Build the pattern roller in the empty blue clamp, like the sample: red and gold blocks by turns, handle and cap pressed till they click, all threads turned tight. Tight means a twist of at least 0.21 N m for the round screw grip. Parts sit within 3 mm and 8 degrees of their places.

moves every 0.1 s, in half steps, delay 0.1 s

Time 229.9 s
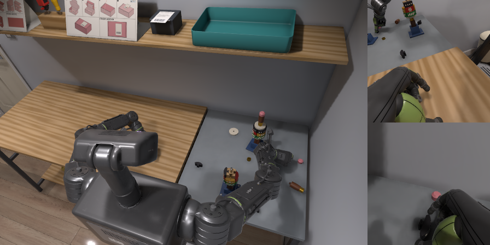C545 R598772445520584551593500464035t515513625i515581625m506543574r490540566l479539560e549697363 L415760449486590459406500534035t515488624i515419626m506457574r490460566l479461560e366687421

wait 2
Rt500505500i500495500
hold
Ri500495500
Rt500504500i500495500
Rt500500499i500499500
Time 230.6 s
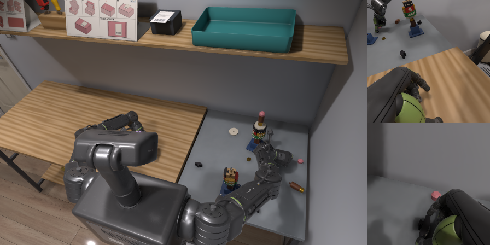C545 R598772445520584551593500464028t515517625i515575626m506543574r490540566l479539560e549697363 L415760449486590459406500534035t515488624i515419626m506457574r490460566l479461560e366687421

Rt500501500i500499500m500500499r500500499l500500499
R498494497
R486484496500498500500t500502500i500498500m500500498
R470470496500496500500r500500499
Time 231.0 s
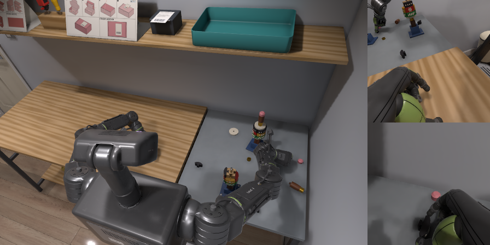C545 R597770445519584551594500465028t515517625i515575626m506543573r490540565l478539559e550696362 L415760449486590459406500534035t515488624i515419626m506457574r490460566l479461560e366687421

R445456497500490500500i500497500l501500499
R426444499501484502500e538468474
R410440501501480502500e532468479
R400442502500478500500e521472488
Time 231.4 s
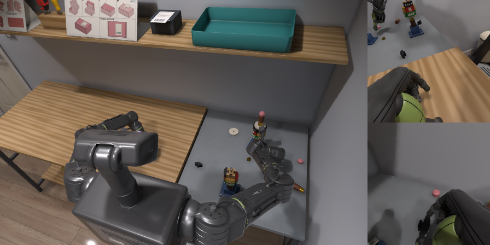C545 R582760445514583553597500475028t515517624i515575626m506543572r490540565l479539558e558690356 L415760449486590459406500534035t515488624i515419626m506457574r490460566l479461560e366687421

R394446503500478500500
R393448506500480500500
R391452507498482501500
R390452510498484501500e487488526
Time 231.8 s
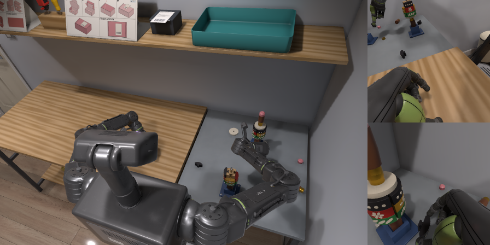C545 R558749446506584554599500489028t515517624i515575626m506543572r490540565l479539558e559687356 L415760449486590459406500534035t515488624i515419626m506457574r490460566l479461560e366687421

R392450509500486500500e482486533
R394448508500488500500e479488535
R403448507501492502500e473490538
R415450505501494502500e472490539
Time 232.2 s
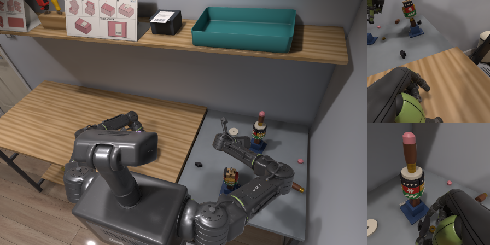C545 R533737448501584555600500498028t515517624i515575626m506543572r490540565l479539558e555684363 L415760449486590459406500534035t515488624i515419626m506457574r490460566l479461560e366687421

R437458503e477490532
R461472500
R483484498
R496494498
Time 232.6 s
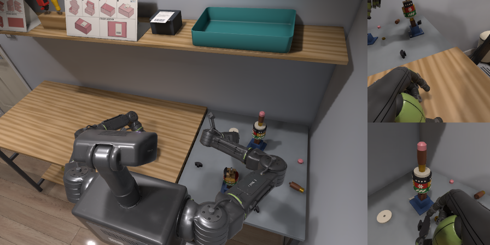C545 R526732449500584555600500499028t515517624i515575626m506543572r490540565l479539558e552683367 L415760449486590459406500534035t515488624i515419626m506457574r490460566l479461560e366687421

hold
R502498499
hold
B500501494
B499502485
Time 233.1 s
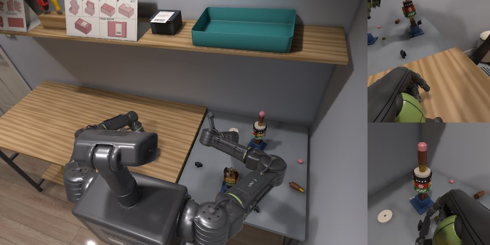C545 R526732448500584555600501499028t515517624i515575626m506543572r490540565l479539558e552683367 L415760449485590459406500534035t515488624i515419626m506457574r490460566l479461560e366687421

B498504473
B497506463
B496507453
B496508445
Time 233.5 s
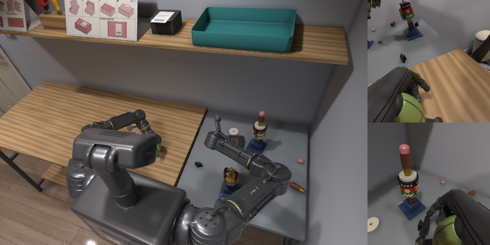C545 R537732438506584554599501488028t515517624i515575626m506543572r490540565l479539558e553683355 L426760451481590461410500544035t515488624i515419626m506457574r490460566l479461560e374687428

B496510437
B495511431
B495511426
B495511423
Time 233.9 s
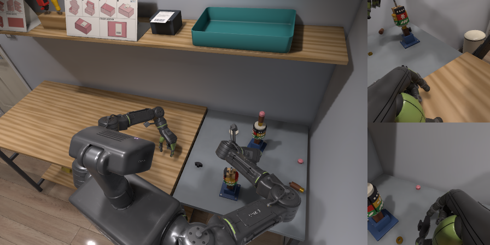C545 R553732416517584552595501468028t515517624i515575626m506543572r490540565l479539558e553683331 L447760451474590465421500561035t515488624i515419626m506457574r490460566l479461560e392687440

B494512421
B494512421
B495512422
B495512426
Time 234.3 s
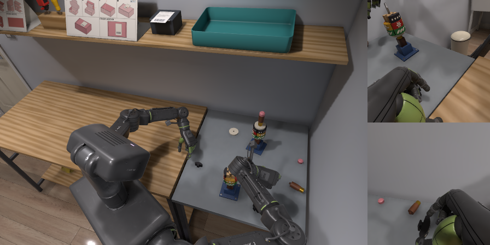C545 R566732387529584547585501447028t515517624i515575626m506543572r490540565l479539558e546683304 L472760445466590473438500578035t515488624i515419626m506457574r490460566l479461560e416687448

B495511431
B496509437
B496508444
B496507452
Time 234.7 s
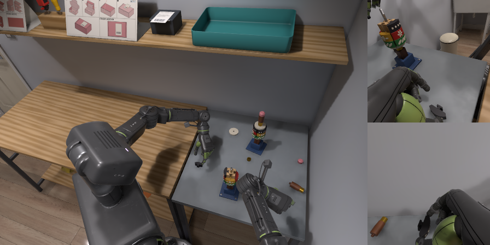C545 R572732361537584540573501431028t515517624i515575626m506543572r490540565l479539558e535683284 L490760437462590480454500589035t515488624i515419626m506457574r490460566l479461560e436687450

B497506461
B498504472
B499503484
B500501494
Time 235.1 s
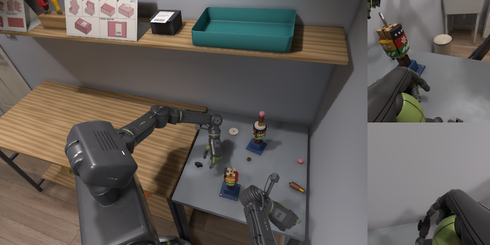C545 R572732349541584537566501425028t515517624i515575626m506543572r490540565l479539558e529683276 L498760432460590483462500593035t515488624i515419626m506457574r490460566l479461560e445687450

hold
hold
hold
hold
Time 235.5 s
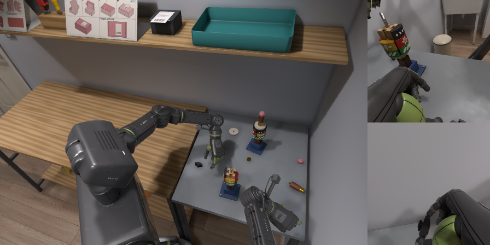C545 R572732349541584537566501425028t515517624i515575626m506543572r490540565l479539558e529683276 L498760432460590483462500593035t515488624i515419626m506457574r490460566l479461560e445687450

hold
R496496500 L496498500500498500500t500501500i500499500
R484492509500498500500 L484502509502484499500t500503500i500497500
R469486522500496500500 L470506517501468497500
R450476542500490500500 L457510525501448497500
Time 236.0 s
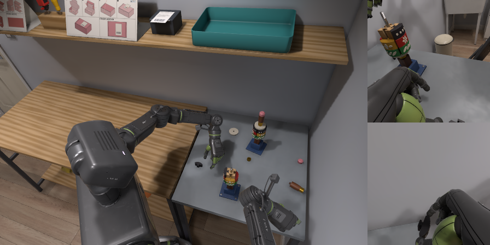C545 R571731350540584537567501426028t515517624i515575626m506543572r490540565l479539558e529683277 L497761433462590481455500589038t515489624i515417626m506457574r490460566l479461560e438687453

R434470561500482500500e503492542 L450512526502432496500
R423468571500476500500e503490549 L452514525504424495500
R419470576500472500500e500492553 L460516518504426495500
R420472578500468500500e498490557 L472520511502444496500
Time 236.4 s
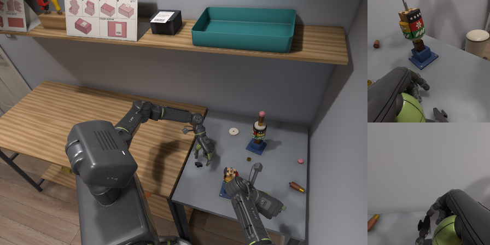C545 R553725367534584543579500438028t515517624i515575626m506543572r490540565l479539558e530681287 L486765438479592466414499551039t515491624i515416626m506457574r490460566l479461560e413683459

R421476575500466500500e495492556 L482522505502464499500
R418480574500464500500e493494552 L493514500
R414484572500462500500e492494551 L497504499502496499500
R414494563500464500500e490498547
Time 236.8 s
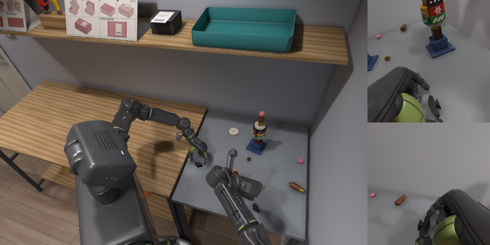C545 R535720384521584550592500461028t515517624i515575626m506543572r490540565l479539558e528680299 L485769439486592464407500536039t515491624i515416626m506457574r490460566l479461560e408683459

R420504553500470500500e488506544 L498496497500500500500
R441512538503480501500e488508535
R465516523e486514529
R484510509
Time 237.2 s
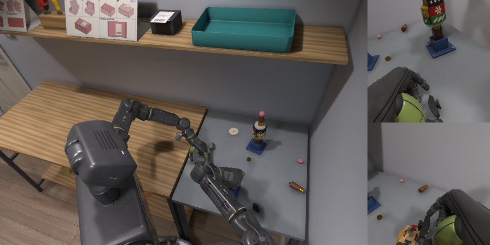C545 R522722393513584553597500476028t515517624i515575626m506543572r490540565l479539558e526681306 L484768439486592464407500536039t515491624i515416626m506457574r490460566l479461560e408683459

R496502500500500500500
R501498497 L499498498
hold
hold
hold
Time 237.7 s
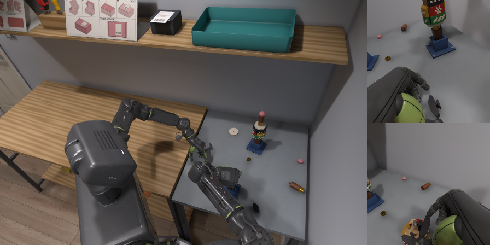C545 R521724394513584553597500476028t515517624i515575626m506543572r490540565l479539558e525682307 L484769439485592464407500536039t515491624i515416626m506457574r490460566l479461560e408683459

R500498496
R501498495 L500498496
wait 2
R498498497
hold
R498502497
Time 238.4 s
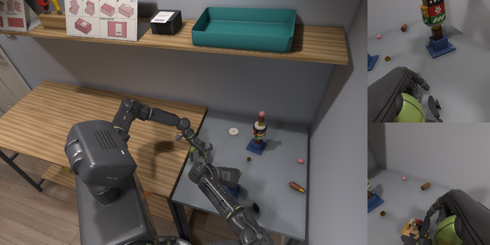C545 R522724393513584553597500476028t515517624i515575626m506543572r490540565l479539558e525682307 L484769439485592464407500536039t515491624i515416626m506457574r490460566l479461560e408683459

R497508495499502498500
R499512494
R498508497
R501504497
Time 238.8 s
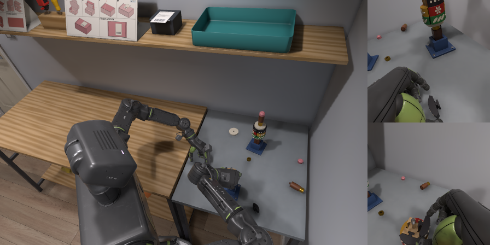C545 R521726393514584552597499475028t515517624i515575626m506543572r490540565l479539558e525683307 L484769439485592464407500536039t515491624i515416626m506457574r490460566l479461560e408683459

R499504498
hold
hold
hold
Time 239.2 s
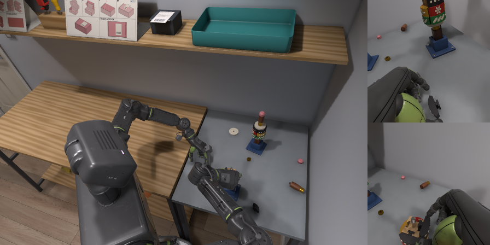C545 R521727393514584552597499475028t515517624i515575626m506543572r490540565l479539558e525684307 L484769439485592464407500536039t515491624i515416626m506457574r490460566l479461560e408683459

R501500497
R501502497
hold
R498502497
R498506497
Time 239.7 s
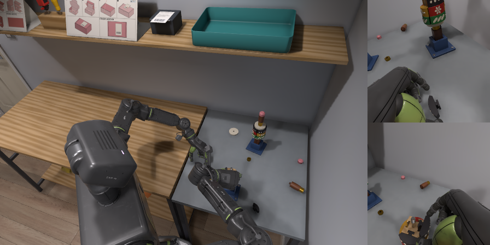C545 R522728393514584552597499475028t515517624i515575626m506543572r490540565l479539558e525684307 L484769439485592464407500536039t515491624i515416626m506457574r490460566l479461560e408683459

R499508498
R499510498501498497500
R499512498
hold
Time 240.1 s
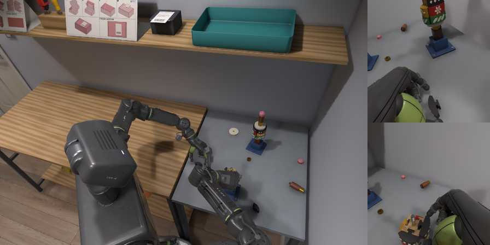C545 R522730393515584553597498476028t515517624i515575626m506543572r490540565l479539558e524686306 L484769439485592464407500536039t515491624i515416626m506457574r490460566l479461560e408683459

R498500497
hold
hold
L499506498t500497500i500503500
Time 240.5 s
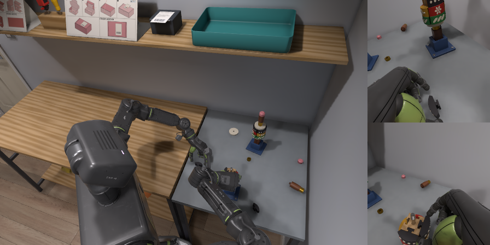C545 R522731393515584553597498476028t515517624i515575626m506543572r490540565l479539558e524686306 L484769439485592464407500536039t515491624i515416626m506457574r490460566l479461560e408683459

L499514498t500498500i500501500l500500499
L501516497t500497500i500503500l501500500
L500510500i500501500l500500499
L499504498t499500500i500500499l501500500
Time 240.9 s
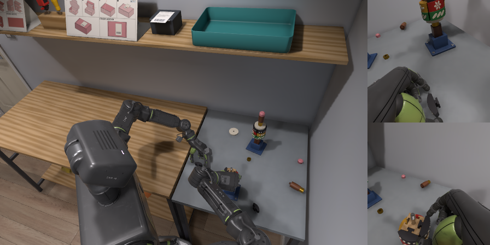C545 R522731393515584553597498476028t515517624i515575626m506543572r490540565l479539558e524686306 L485772439486592464407500536035t515488624i515418626m506457574r490460566l479461559e409685459

Lt500499500i500501500
Ll500500501
hold
Ri500499500 Lt500495500i500505500
Rt500501500
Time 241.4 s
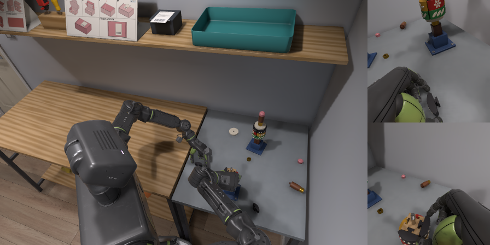C545 R522731393515584553597498476028t515517624i515575626m506543572r490540565l479539558e524686306 L485772439486592464407500536032t515486624i515420626m506457574r490460566l479461560e409685459

Rt500499500i500501500 Lt500496500i500505500
Rt500496500i500503500 Lt500496500i500505500
Rt500494500i500505500 Lt500501500i500501500
Rt500493500i500509500m500500501r500500501l500500501 Lt500500499i500501500l500500499
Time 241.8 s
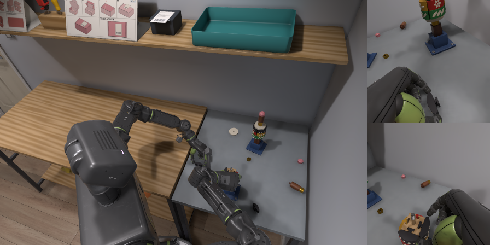C545 R522731393515584553597498476033t515513624i515578626m506543572r490540565l479539558e524686306 L485772439486592464407500536027t515483624i515425626m506457574r490460566l479461560e409685459

Rt500496500 Lm500500499r500500499
Rm500500502l500500501 Lt500498500i500503500l500500498
R499494498i500501500 L501494497
R501480497e504486502 L504478491
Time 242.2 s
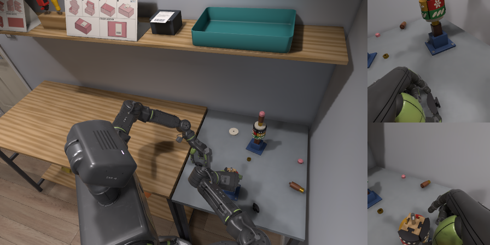C545 R522730393515584553597498476040t515509624i515585626m506543574r490540566l479539559e524686307 L485772439486592464407500536027t515484624i515425626m506457573r490460565l478461558e409685459

R505460497500496500500e510472497 L511458482i500501499
R515436498496480500500e519454480 L526432473
R525426504489462501500e526440460 L542412465
R536448507485442502500e524446445 L555402455500498500500
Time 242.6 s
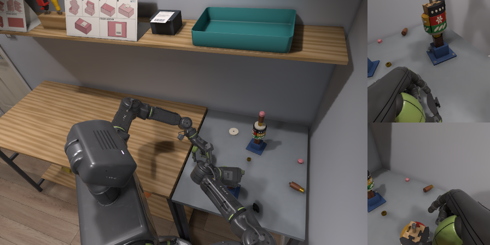C545 R524719394507586551599498490040t515509624i515585626m506543574r490540566l479539559e528677302 L490759434486592464407499536027t515483624i515425625m506457573r490460565l478461558e409679460

R543482507484428500500e521456435 L563402453500496500500
R546514504482422497500 L568404450500494500500e537470504
R544536500483420494500 L567408448500492500500
R542548497484424493500 L566414446500492500500
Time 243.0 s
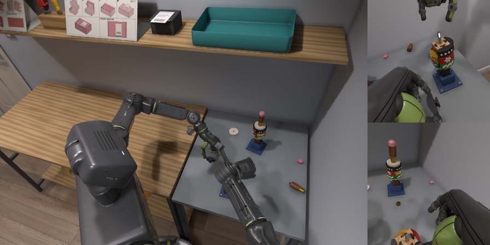C545 R534722395482593533586498551040t515509624i515585626m506543574r490540566l479539559e531669290 L507737423487593465405499532027t515483624i515425625m506457573r490460565l478461558e417673461

R541554491486430492500e502488487 L562424446500492500500
R538552485490436490500e501488502 L555438448500492500500
R534548483491444489500 L547454450500492500500
R530548480493448488500 L543462450499494498500
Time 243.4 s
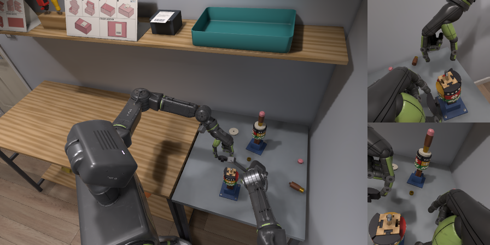C545 R541731392478596518559499581040t515509624i515585626m506543574r490540566l479539559e531668289 L517726414488593464404498527027t515483624i515425625m506457573r490460565l478461558e428669460

R528550477495446487500 L533478458499496498500
R526550473495446487500 L524494470
R525552472495444487500e486572508 L517506477
R525558467497440486500e478588515 L510506485
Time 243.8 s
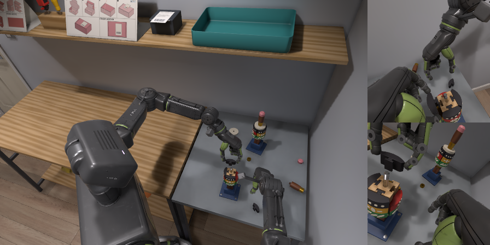C545 R548743387482598506523499597040t515509624i515585626m506543574r490540566l479539559e530679290 L524724407490593464403499525027t515483624i515425625m506457573r490460565l478461558e435668458

R523568459497434483500e472588523
R518574455501432481500e473566529
R505582456503434482500e476550534
R495572466504446486500e478534533
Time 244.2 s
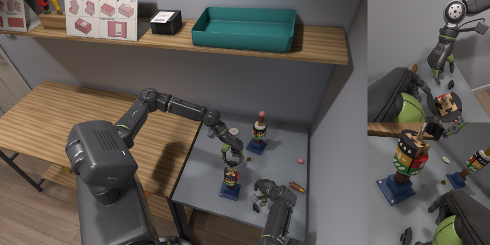C545 R553759378493600499475499597040t515509624i515585626m506543574r490540566l479539559e524694295 L524725406490593464403499525027t515483624i515425625m506457573r490460565l478461558e435669458

R487552482502468492500 L498498497
R489530493500488496500
R494510497501496497500
hold
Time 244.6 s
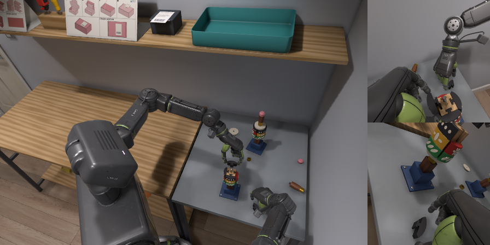C545 R551768376497600500461499592040t515509624i515585626m506543574r490540566l479539559e522697298 L524725406490593464403499525027t515483624i515425625m506457573r490460565l478461558e435669458

hold
hold
L500504496501500502500
L500510496502500503500
L500510496502500503500
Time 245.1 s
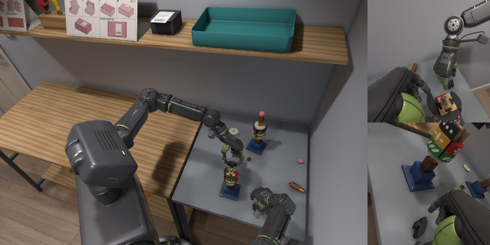C545 R551767376497600500461499592040t515509624i515585626m506543574r490540566l479539559e522697298 L524726406489593464403498525027t515483624i515425625m506457573r490460565l478461558e436669458

L498506497
L498504497
L498502497
L498500497
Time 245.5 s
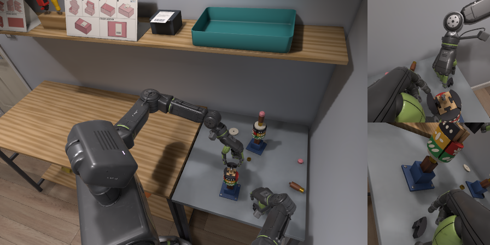C545 R551767376497600500461499592040t515509624i515585626m506543574r490540566l479539559e522697298 L524728406488593465403497525027t515483624i515425625m506457573r490460565l478461558e437670457

hold
L499498498
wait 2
L499494498
L499494498503502501500
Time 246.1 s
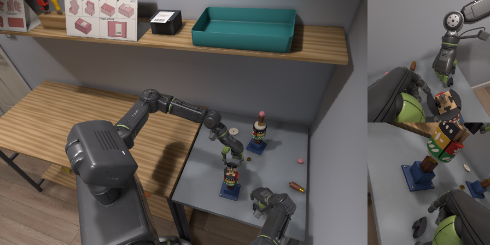C545 R551767376497600500461499592040t515509624i515585626m506543574r490540566l479539559e522697298 L524728406488593465403497525027t515483624i515425625m506457573r490460565l478461558e437670457

hold
L500500496502500499500
L498502497
hold
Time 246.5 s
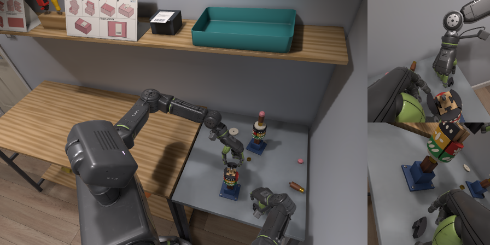C545 R551767376497600500461499592040t515509624i515585626m506543574r490540566l479539559e522697298 L524728406488593466403497526027t515483624i515425625m506457573r490460565l478461558e437670457

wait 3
L498498497
L498500497
L498504497
L499506498e510498497
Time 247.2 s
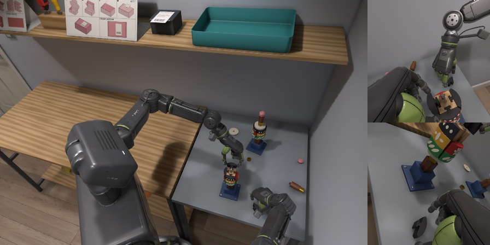C545 R551767376497600500461499592040t515509624i515585626m506543574r490540566l479539559e522697298 L524728406488593466403497526027t515483624i515425625m506457573r490460565l478461558e437670457

L501508497
L501508497
L498512497498498501500
hold
